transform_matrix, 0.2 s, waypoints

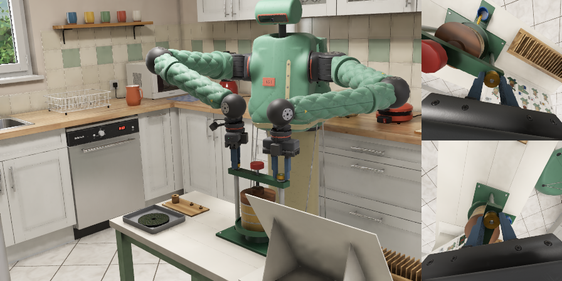R 844 32 263, 0 0 -100, -99 -11 0, 30. L 933 223 264, 0 0 -100, 18 98 0, 30. Base. Camera 2415 627 762, -89 -39 -24, -39 92 -5
right matrix: 0.112 -0.994 -0.001 0.844 -0.994 -0.112 0.004 0.032 -0.004 0.001 -1.000 0.263; gripper: 0.030
left matrix: -0.984 0.176 0.000 0.933 0.176 0.984 0.000 0.223 0.000 0.000 -1.000 0.264; gripper: 0.030
base: 0.000 0.000 0.000

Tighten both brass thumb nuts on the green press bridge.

right matrix: 0.121 -0.993 -0.002 0.844 -0.993 -0.121 0.003 0.032 -0.003 0.002 -1.000 0.263; gripper: 0.040
left matrix: -0.986 0.168 -0.001 0.932 0.168 0.986 -0.001 0.223 0.000 -0.001 -1.000 0.264; gripper: 0.040
